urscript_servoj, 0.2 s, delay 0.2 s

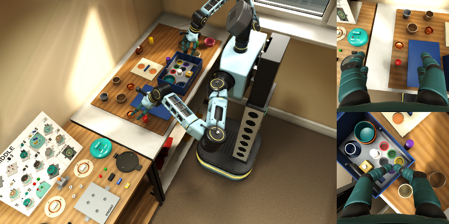R joints 133 52 -124 132 -80 55 -62, 409 -108 155, 27 28 -92, 71 -70 0, 0, tips 19 -8 131, 19 8 131, -19 46 131, -19 -51 131. L joints 85 115 -69 136 -94 67 -60, 403 417 211, 61 5 -79, 9 -100 0, 112, tips 19 66 131, 19 -66 131, -19 -66 131, -19 66 131. Torso joints 618. Base. Camera -178 1031 1316, 32 -47 -82, -88 -47 -7
servoj([2.3245, 0.9155, -2.1578, 2.2955, -1.3943, 0.9662, -1.0817]) # right
rq_move(254) # right
set_thumb([0.019, -0.008, 0.131]) # right
set_index([0.019, 0.008, 0.131]) # right
set_middle([-0.019, 0.046, 0.131]) # right
set_ring([-0.019, -0.051, 0.131]) # right
servoj([1.4920, 1.9988, -1.1976, 2.3732, -1.6458, 1.1696, -1.0424]) # left
rq_move(0) # left
set_thumb([0.019, 0.066, 0.131]) # left
set_index([0.019, -0.066, 0.131]) # left
set_middle([-0.019, -0.066, 0.131]) # left
set_ring([-0.019, 0.066, 0.131]) # left
set_torso([0.618])
set_base([0.000, 0.000, 0.0000])

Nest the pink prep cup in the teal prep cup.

servoj([2.3240, 1.5563, -2.1788, 2.4540, -1.5178, 1.1742, -1.4332]) # right
rq_move(255) # right
set_thumb([0.019, -0.008, 0.132]) # right
servoj([1.4926, 1.9977, -1.1945, 2.3729, -1.6449, 1.1737, -1.0414]) # left
set_torso([0.617])
set_base([0.000, 0.000, 0.0001])
